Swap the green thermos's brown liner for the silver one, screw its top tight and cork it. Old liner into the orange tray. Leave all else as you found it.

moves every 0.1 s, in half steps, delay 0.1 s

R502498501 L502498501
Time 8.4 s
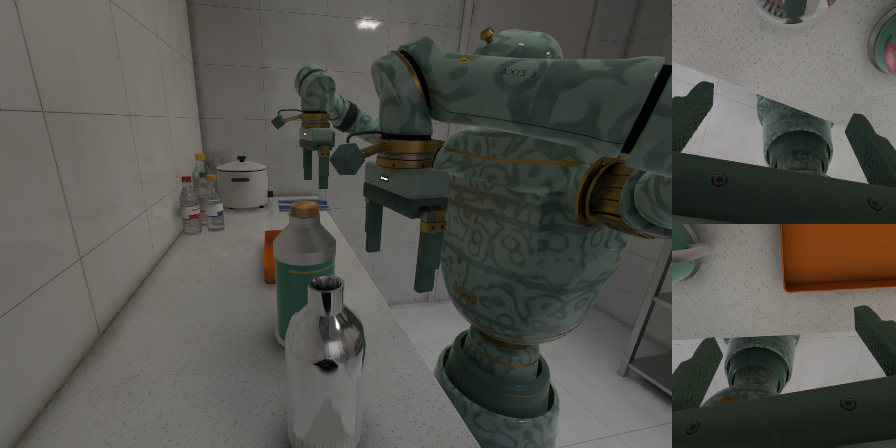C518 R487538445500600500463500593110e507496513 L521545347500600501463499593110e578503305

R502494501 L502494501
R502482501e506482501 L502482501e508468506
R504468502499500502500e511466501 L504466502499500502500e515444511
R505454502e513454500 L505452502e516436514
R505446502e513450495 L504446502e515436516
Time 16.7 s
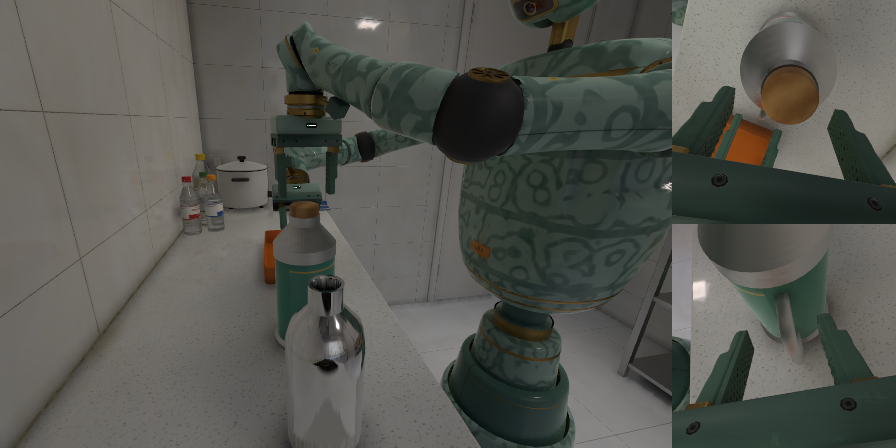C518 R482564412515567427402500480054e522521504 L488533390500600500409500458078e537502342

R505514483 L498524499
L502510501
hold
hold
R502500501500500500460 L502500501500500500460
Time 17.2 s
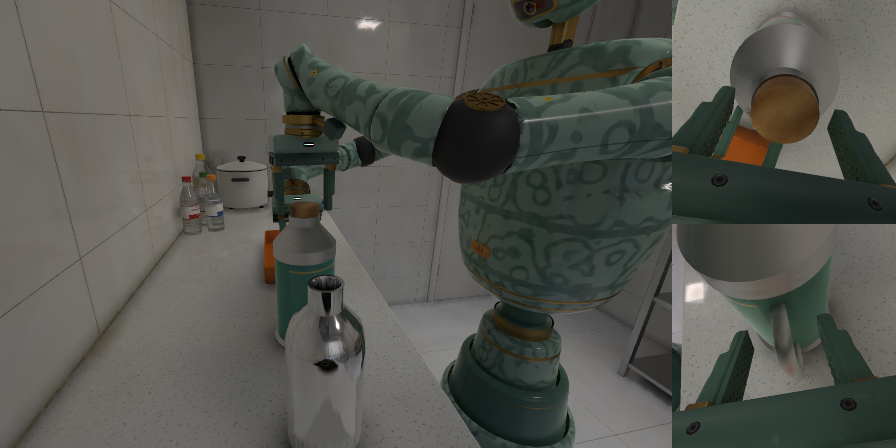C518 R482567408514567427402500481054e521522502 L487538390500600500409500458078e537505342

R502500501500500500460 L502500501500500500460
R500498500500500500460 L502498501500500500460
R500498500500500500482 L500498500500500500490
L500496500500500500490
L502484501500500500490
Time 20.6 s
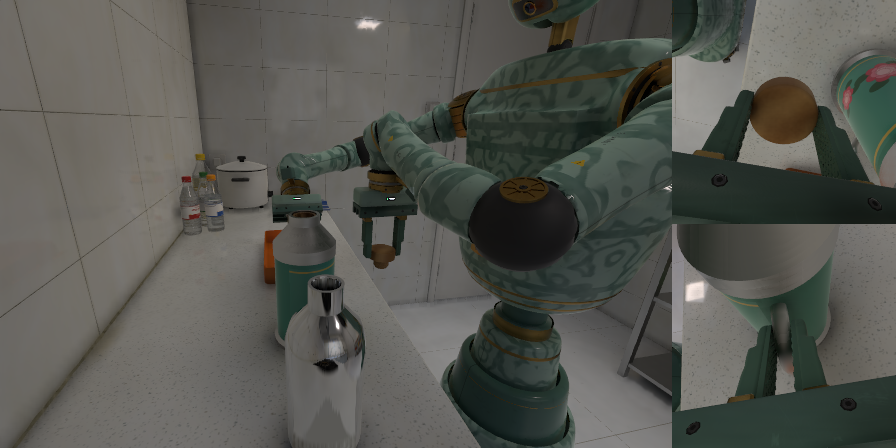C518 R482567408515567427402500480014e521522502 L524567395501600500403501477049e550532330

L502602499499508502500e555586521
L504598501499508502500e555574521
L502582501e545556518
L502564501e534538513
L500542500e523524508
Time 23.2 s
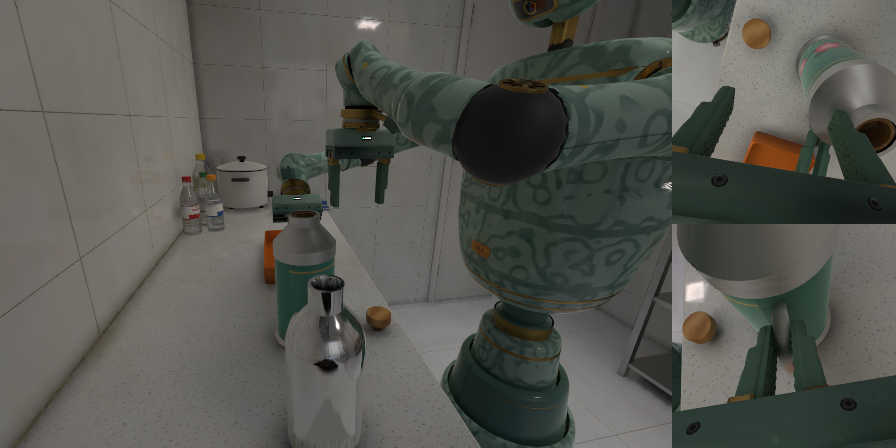C518 R482567408515567427402500480014e521522502 L506534392501600500407501463078e539502332

L407496484499494502500
L421502487499494502500
L442502491499494502500
L470502494
L490502497
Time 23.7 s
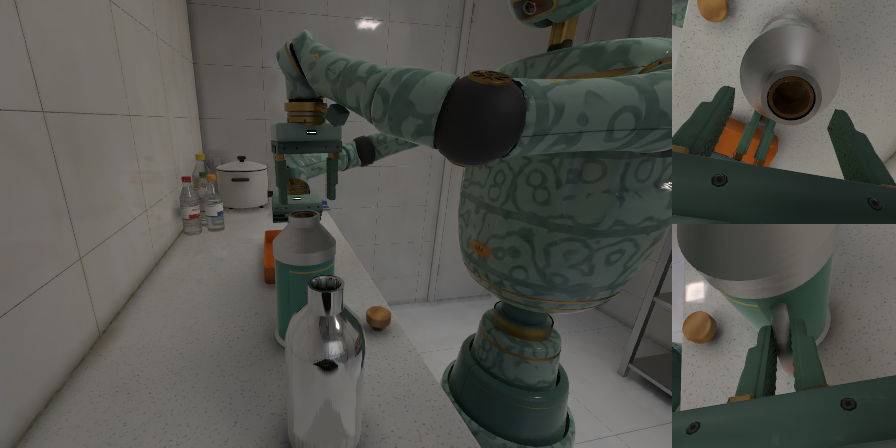C518 R482567408515567427402500480014e521522502 L487533390501600500409501458078e537500341

hold
hold
L500524500
L500546500
L502544501
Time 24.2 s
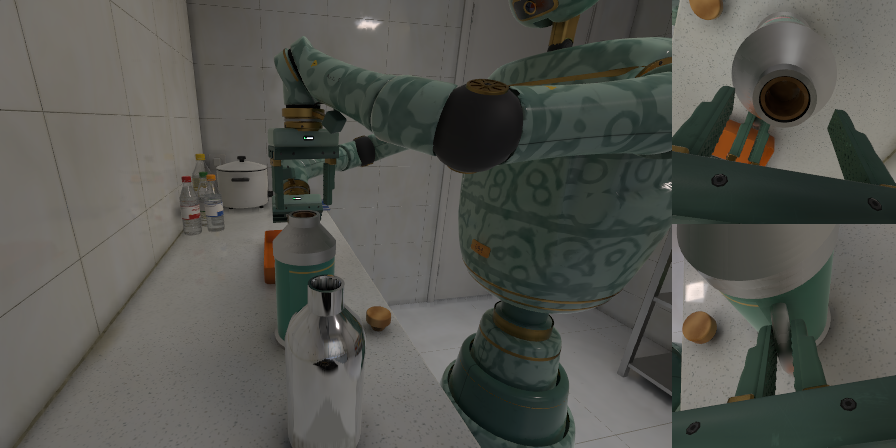C518 R482567408515567427402500480014e521522502 L487539389500600500409500458078e537504341

L502528499
L502512499
hold
hold
L500498500500500500460
L500498500500500500460
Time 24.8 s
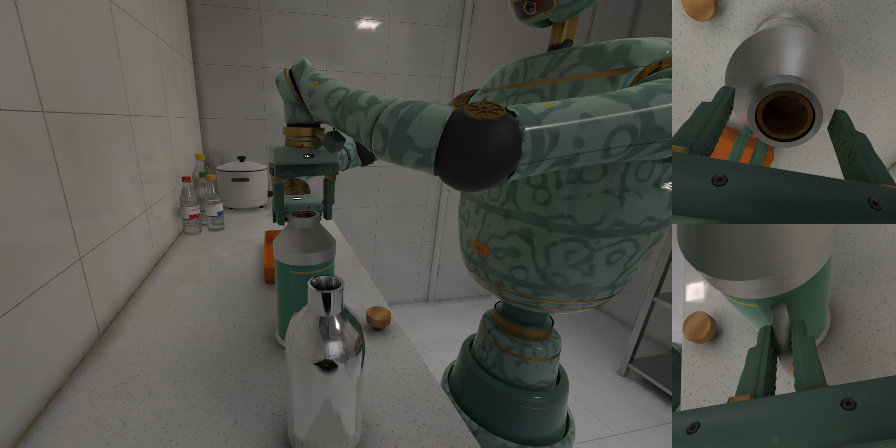C518 R482567408515567427402500480014e521522502 L487543389500600500409500458078e538507341

L502498501500500500460
L502498501500500500490
L502498501500494500490
L502498501500454500490
L502498501500412500500
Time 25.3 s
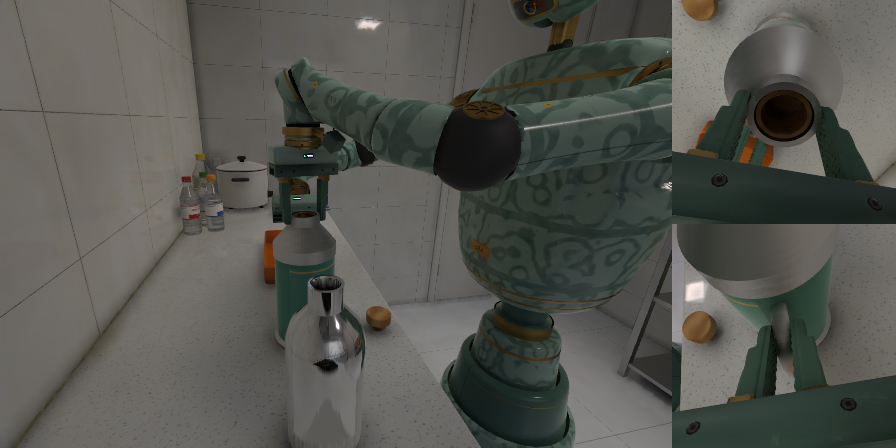C518 R482567408515567427402500480014e521522502 L487543389500600500412500453054e538506341

L502498501499392502500
L502498501499388502500
L502498501499388502500
L500498500498390501500
L502498501498392501500
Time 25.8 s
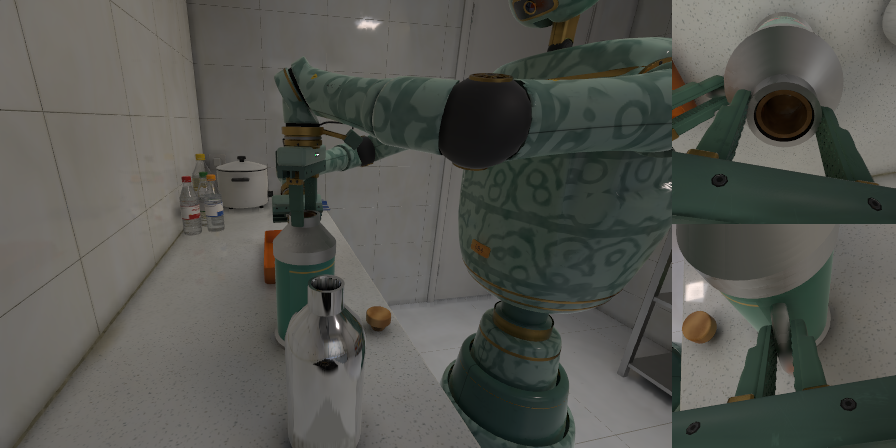C518 R482567408515567427402500480014e521522502 L487542389501600501494501400054e537498339

L502498501498392501500
L502498501498392501500
L502498501498390501500
L502498501498392501500
L502496501498392501500
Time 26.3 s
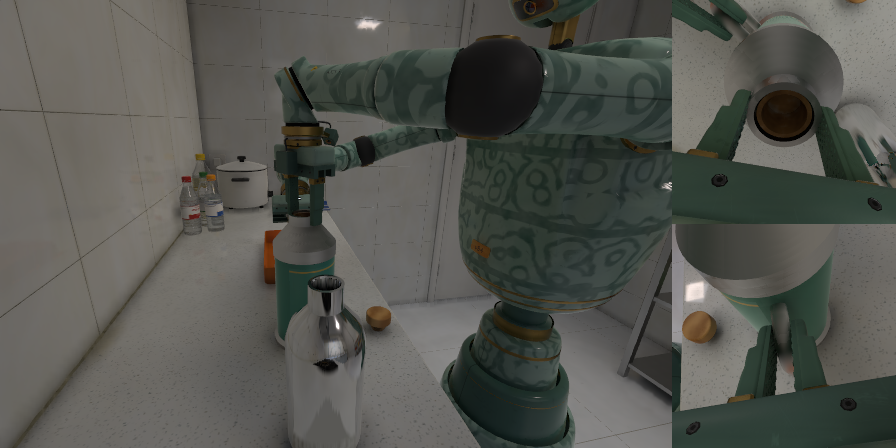C518 R482567408515567427402500480014e521522502 L487542389500600501583500444054e538490338

L502496501498392501500
L502496501498392501500
L502496501499390502500
L500496500499390502500
L500496500499390502500e501462513
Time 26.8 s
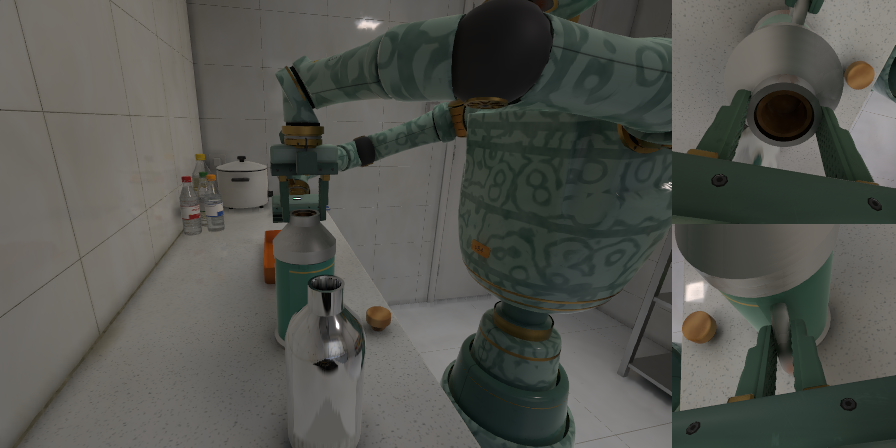C518 R482567408515567427402500480014e521522502 L487542389500600501590499544054e538483338

L500496500498390501500
L502496501498392501500
L502496501498392501500
L502496501498392501500
L502496501498392501500
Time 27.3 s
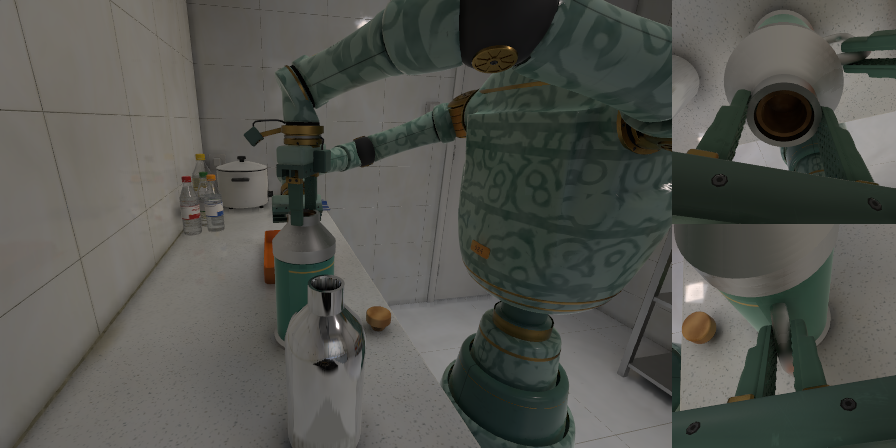C518 R482567408515567427402500481014e521522502 L487542389500600501507499600054e539474341

L502496501498392501500e503482511
L502496501498392501500e501496502
L501496498498390501500e499500502
L501496498498398501514
L502498501498436499500
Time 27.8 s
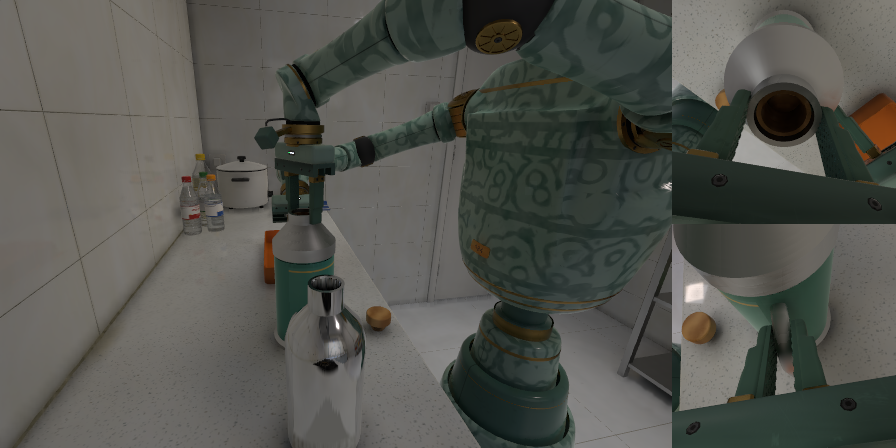C518 R482568408514567427402500481014e521522502 L487542389500600501418499558054e540471343

L502496501498478499500
hold
L502500499500508500500
L502500501500546500500
L502500501500588500500
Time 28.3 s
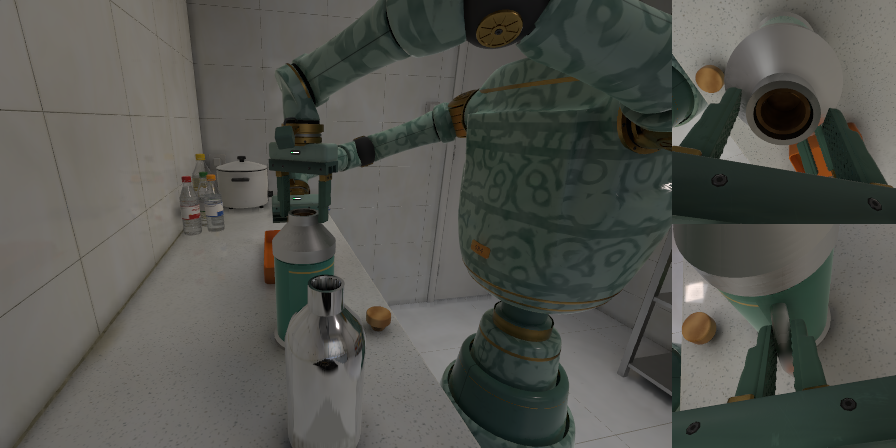C518 R482567408514567427402500481014e521522502 L487542389500600500412500547068e540472343

L502500501500606500500
L502500501500610500500
L502500501498612499500
L502498501498608499500
L502498501501610498500
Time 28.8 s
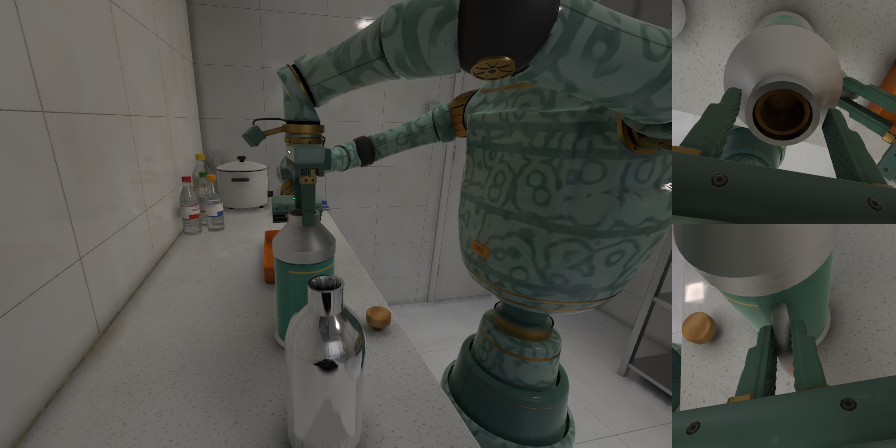C518 R482567408514567427402500481014e521522502 L487542390500600500493500600068e538480339

L502500499501608498500
L502500499500608500500
L502500501500610500500
L502500501498610499500
L502500501498608499500
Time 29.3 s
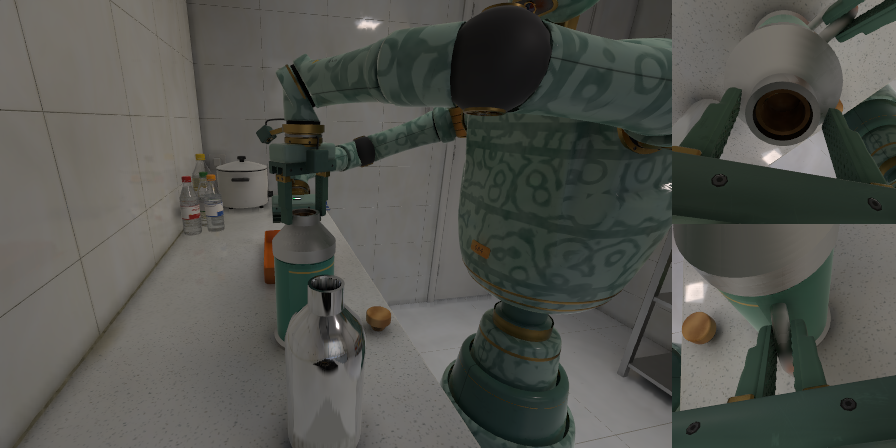C518 R482567408514567427402500481014e521522502 L487542389500600501583500556068e538489337

L501498502501610498500
L502498501501610498500
L502500501500610500500
L502500501500608500500
L502500501500610500500
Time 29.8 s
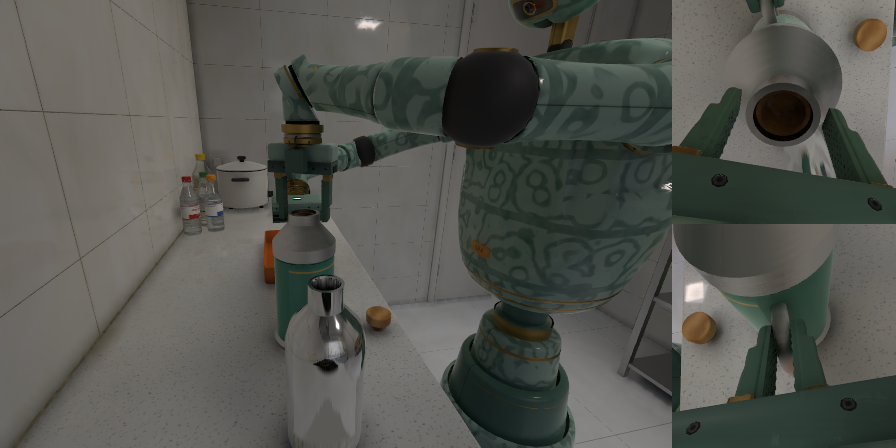C518 R482567408515567427402500481014e521522502 L487542389500600500590500457068e537497338

L502500501500602500500
L502500501500562500500
L502498501500522500500
hold
L502498501500498500460
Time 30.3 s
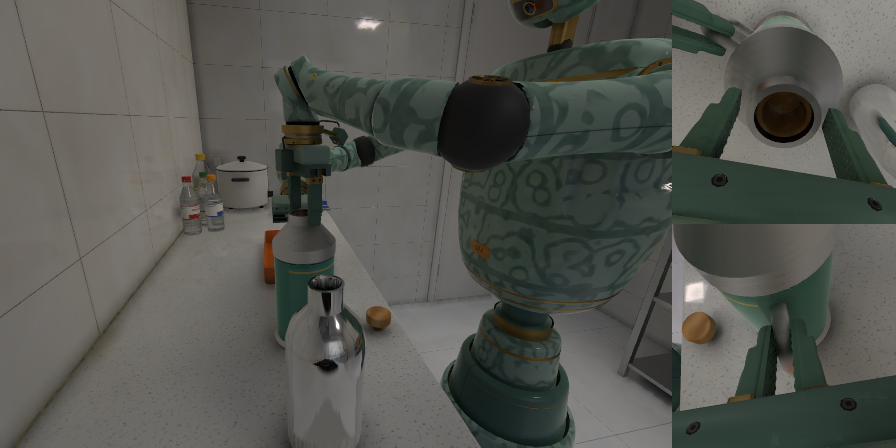C518 R482567408515567427402500481014e521522502 L487542389500600500550500413068e537501339

L502500501500498500460
L502500501500500500460
L502498501500500500490
L500498500500492500490
L500498500499454502490
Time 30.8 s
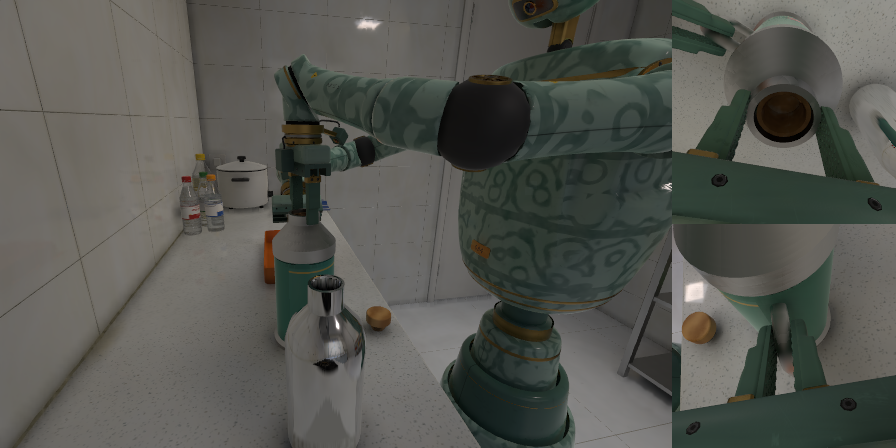C518 R482567408515567427402500481014e521522502 L487542389501600500551500414055e537500339

L502498501499412502500
L502498501499394502500
L500498500500392500500
L500498500500390500500
L502498501499390502500
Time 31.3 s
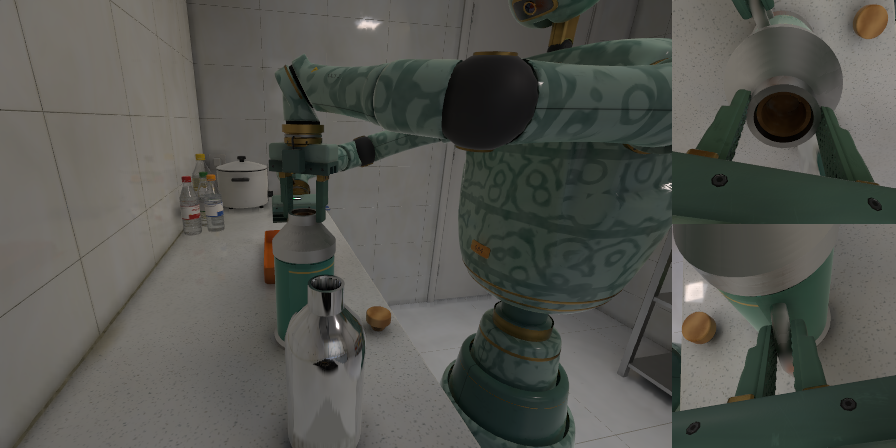C518 R482567408514567427402500481014e521522502 L487542389501600501599500483054e537493338

L502498499498392501500
L502498499498392501500
L502498501499392502500
L502498501499392502500
L502498501499390502500
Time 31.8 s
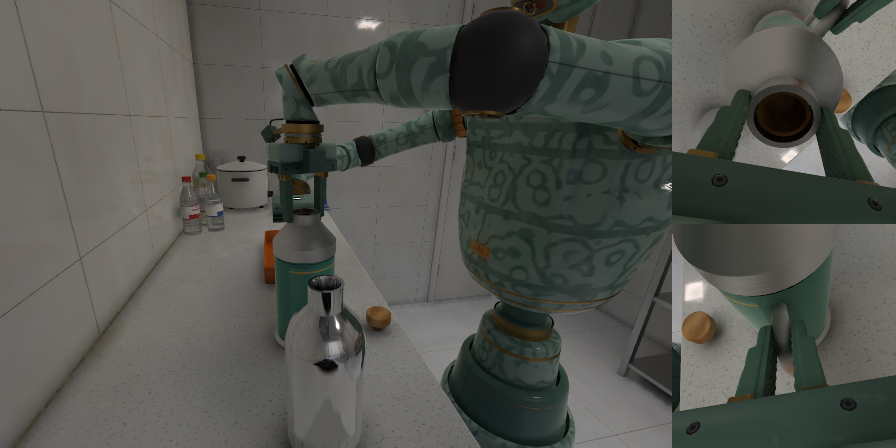C518 R482567408514567427402500480014e521522502 L487541389500600501565499576054e538485338

L502498501499392502500
L502498501498392501500
L502498501498390501500e505464512
L502498501498390501500
L502498501498392501500
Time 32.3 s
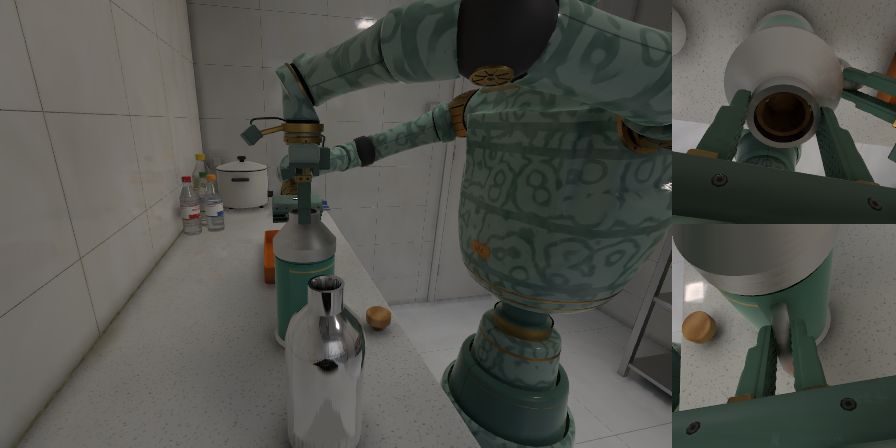C518 R482567408515567427402500480014e522522502 L487541389500600501466499594054e539476340

L502498501498392501500
L502496501498400501500e507462522
L504496501498438499500
L504498501498478499500
hold
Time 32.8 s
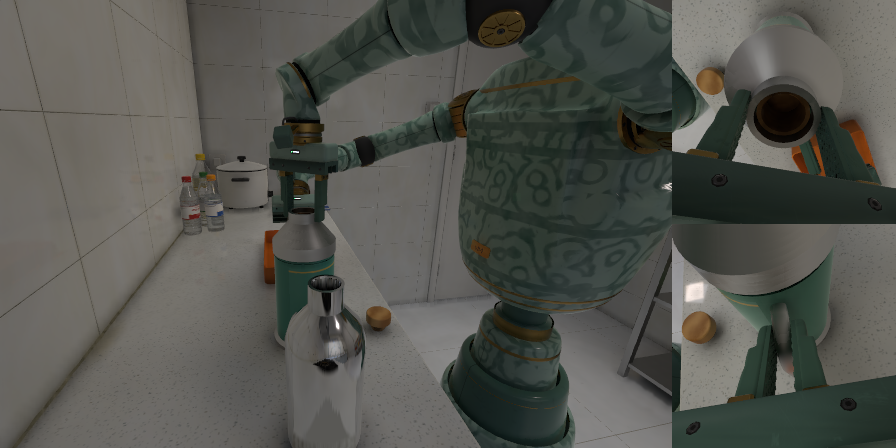C518 R482568408515567427402500480014e521522502 L487541389500600501409499541054e540470343

L502498501
L501498502498502499514
hold
hold
L502498501
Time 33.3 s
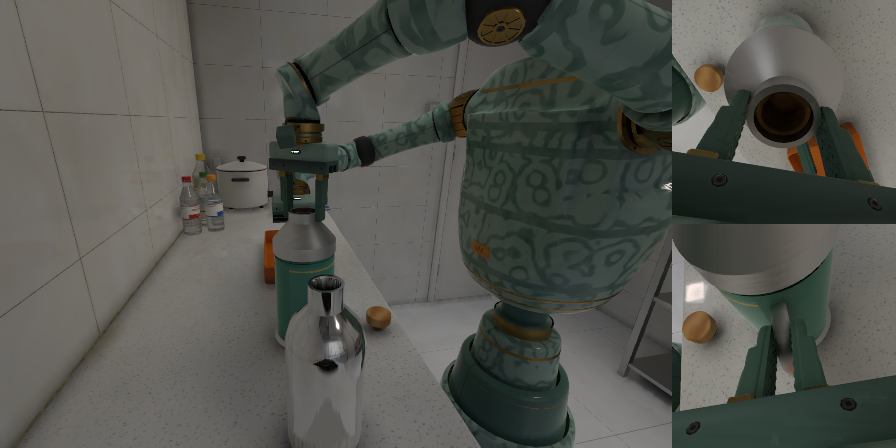C518 R482568408515567427402500480014e521522502 L487541389499600500409499541054e540470343

hold
hold
L502498501500508500500
L502498501500546500500
L502498499500588500500
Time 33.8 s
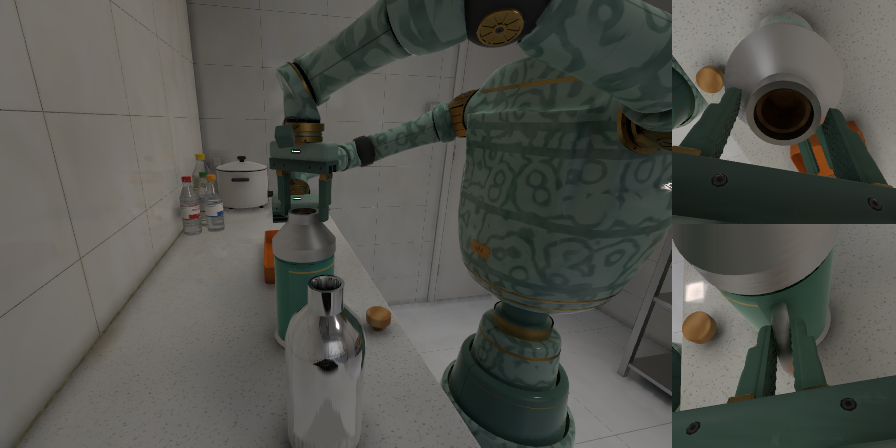C518 R482567408515567427402500481014e521522502 L487541390500600500416499554068e540471343

L502500499499606498500
L500500500499608498500
L500500500500608500500
L502498501500608500500
L502498501501608498500
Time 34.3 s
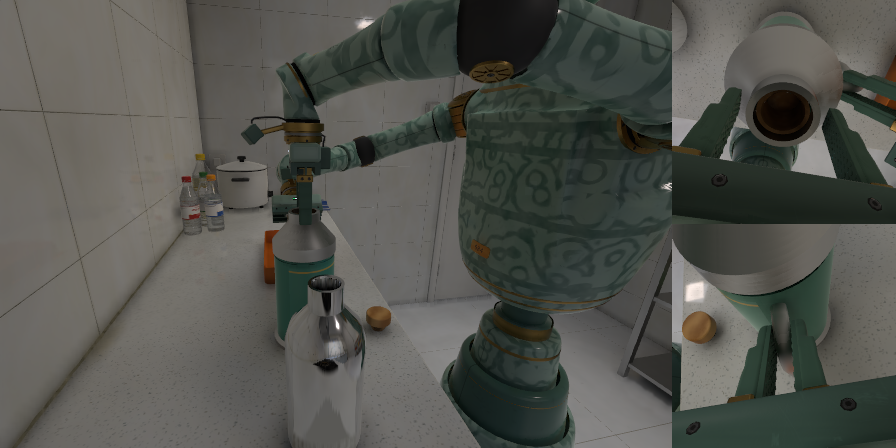C518 R482567408515567427402500481014e521522502 L487541389500600500504500600068e538480339

L502500501501608498500
L502500501500608500500
L502500501500610500500
L502500499500610500500
L502500499498608499500
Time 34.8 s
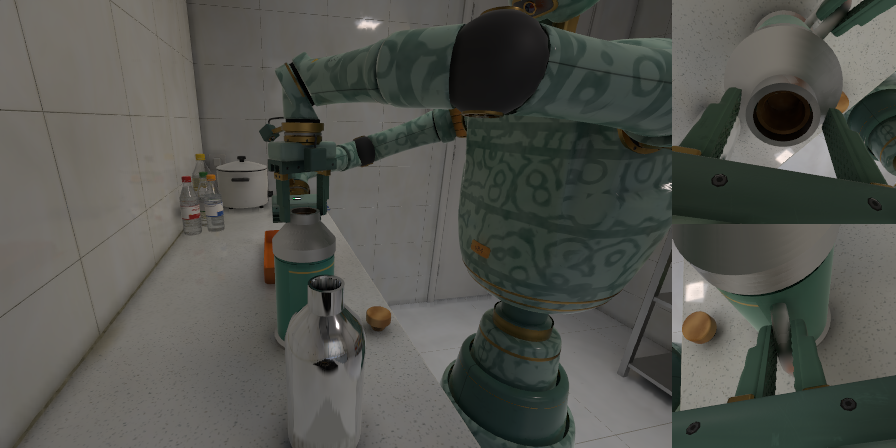C518 R482567408515567427402500481014e521522502 L487541389500600501588500548068e538489338

L502500501498610499500
L501500502500610500500
L502500501501610498500
L502500501501608498500
L502498501500610500500
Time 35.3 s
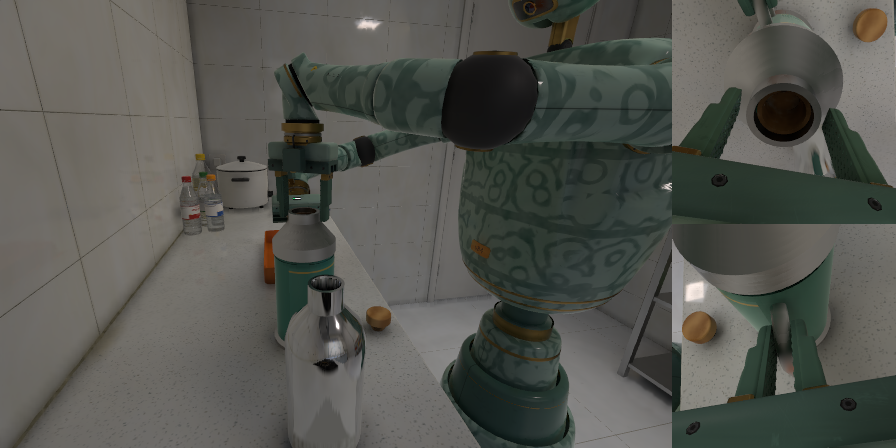C518 R482567408515567427402500481014e521522502 L487541389501600500585499448068e537497339

L502498501500602500500
L502500501500562500500
L502500501500520500500
hold
L502498499500500500460
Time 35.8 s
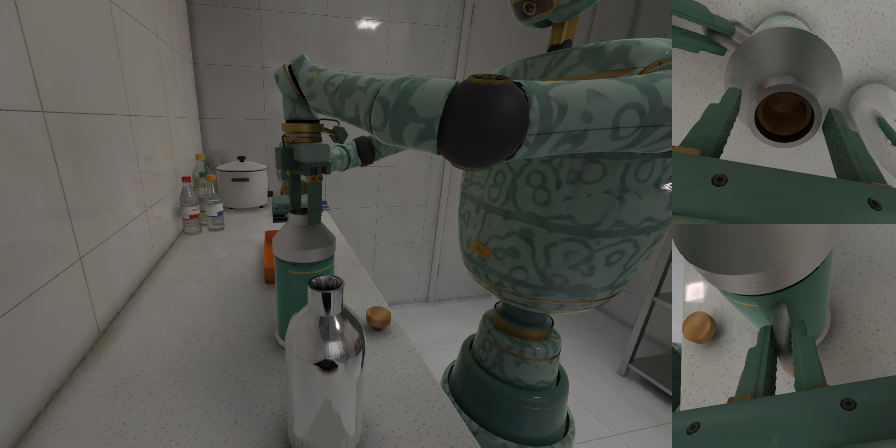C518 R482567408515567427402500481014e521522502 L487541389501600500550500414068e537500340

L502498499500500500460
L500498500499500502460
L500498500499498502490
L500498500500492500490
L500498500500454500490
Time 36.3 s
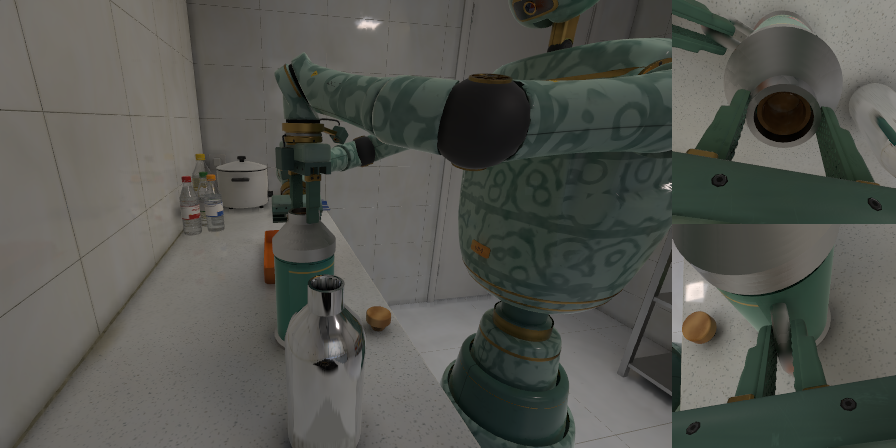C518 R482567408515567427402500481014e521522502 L487541389500600500552500415055e537500339

L502498501499412502500
L502498501499394502500
L500498500499392502500
L500498500499392502500
L500498500499392502500
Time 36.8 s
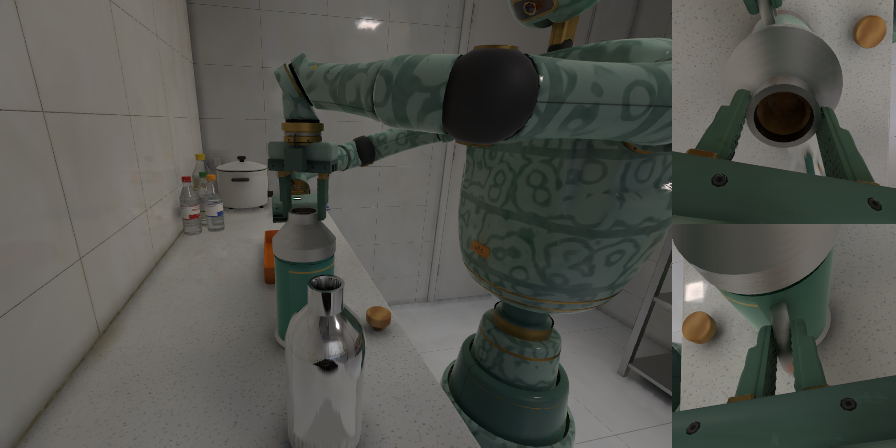C518 R482567408515567427402500481014e521522502 L487541390501600500600499493055e537493338

L502498501499392502500
L502498501499390502500
L502498501499392502500
L500498500498390501500
L502498501498390501500
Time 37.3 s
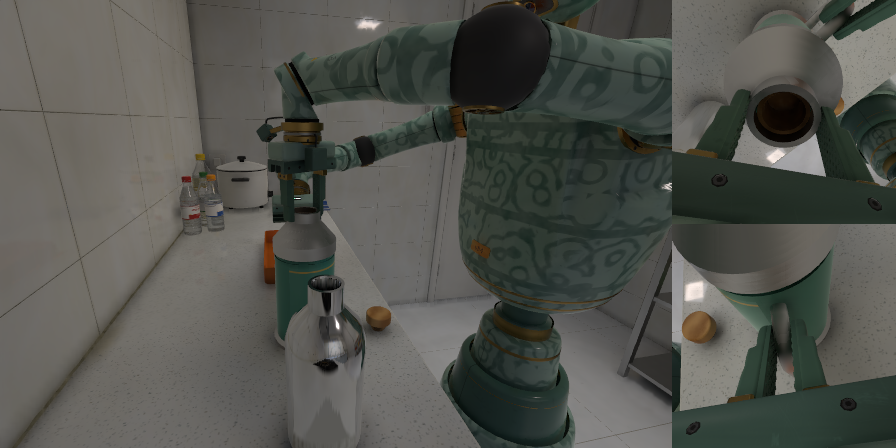C518 R482567408515567427402500480014e521522502 L487541390501600501556499583055e538485338

L502498499497392503500
L502498499497390503500
L502496501498390501500
L502496501498392499500e504462518
L502496501498392501500
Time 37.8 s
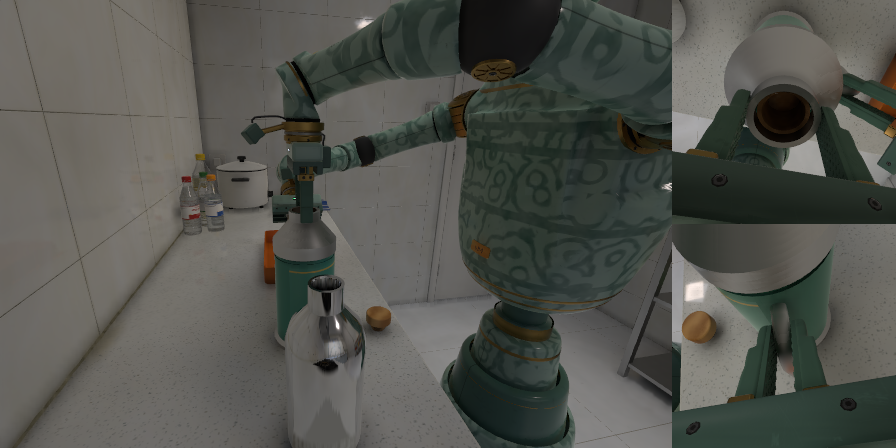C518 R482568408515567427402500480014e521522502 L487541389500600501457499590055e539476340

L502496501498390501500
L504496501498400499500
L502492501500438500500
L502490501500480500500
hold
